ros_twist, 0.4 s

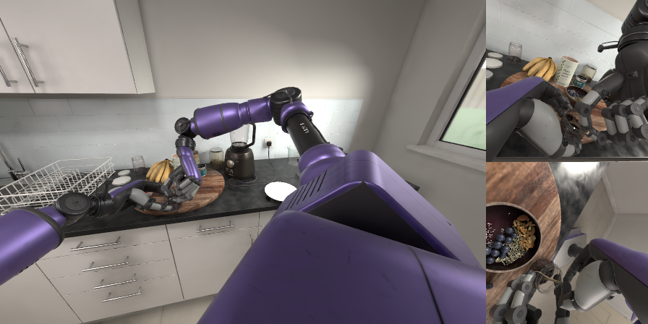R 713 -398 110, 24 73 -64, -83 -18 -52, 0, tips 28 71 195, 32 93 198, 12 79 110, -17 75 98, -39 74 89. L 761 -417 71, -48 -68 -56, -82 58 0, 74, tips 26 -30 218, 41 -131 220, 11 -129 219, -17 -75 98, -39 -74 89. Camera 109 -77 569, 50 -76 -41, -83 -55 1

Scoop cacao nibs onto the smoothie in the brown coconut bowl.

right_twist: {linear: {x: -0.006, y: -0.004, z: 0.012}, angular: {x: 0.35, y: -0.05, z: -0.16}}
right_gripper: {position: 0.000}
right_thumb: {thumb_x: 0.000, thumb_y: 0.000, thumb_z: 0.000}
right_index: {index_x: 0.000, index_y: 0.000, index_z: 0.000}
right_middle: {middle_x: 0.000, middle_y: 0.000, middle_z: 0.000}
right_ring: {ring_x: 0.000, ring_y: 0.000, ring_z: 0.000}
right_little: {little_x: 0.000, little_y: 0.000, little_z: 0.000}
left_twist: {linear: {x: 0.000, y: 0.000, z: 0.000}, angular: {x: 0.00, y: 0.00, z: 0.00}}
left_gripper: {position: 0.059}
left_thumb: {thumb_x: 0.000, thumb_y: 0.000, thumb_z: 0.000}
left_index: {index_x: 0.000, index_y: 0.000, index_z: 0.000}
left_middle: {middle_x: 0.000, middle_y: 0.000, middle_z: 0.000}
left_ring: {ring_x: 0.000, ring_y: 0.000, ring_z: 0.000}
left_little: {little_x: 0.000, little_y: 0.000, little_z: 0.000}
